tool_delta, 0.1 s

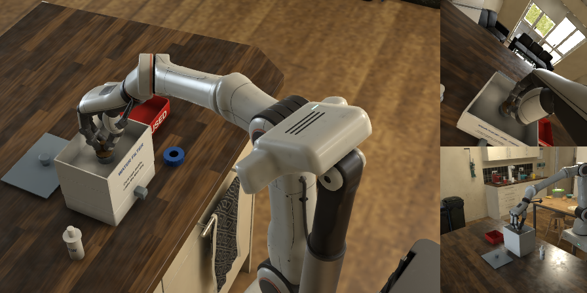R -279 1099 1095, -5 100 3, -90 -6 44, 3, tips 22 56 175, 33 81 178, 8 79 176, -14 60 80, -31 59 72. Base. Camera 1279, 0 71 70, 100 0 0

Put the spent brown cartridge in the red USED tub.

R499501489500500500497t502528488i497482493m500487494r500501500l501500500 B500500500
